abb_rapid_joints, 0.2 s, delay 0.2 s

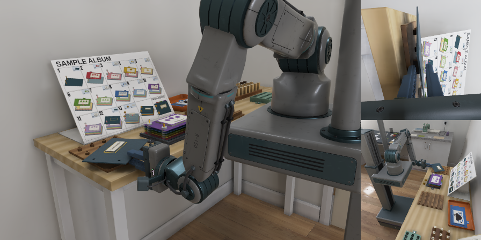R joints -93 71 -18 119 -91 72 98, 376 328 25, 100 -9 -2, 2 1 100, 15. Torso joints 510. Base. Camera -169 797 338, 60 -74 -29, -78 -62 -4
MoveAbsJ [-92.9,71.4,-17.9,118.7,-90.9,71.6,98.4], vmax, fine, tool0;
g_MoveTo 14.6;
Set_torso [509.5];
Set_base [0.0,0.0,0.0];

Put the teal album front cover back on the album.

MoveAbsJ [-92.1,71.6,-18.6,118.5,-92.1,71.1,98.6], vmax, fine, tool0;
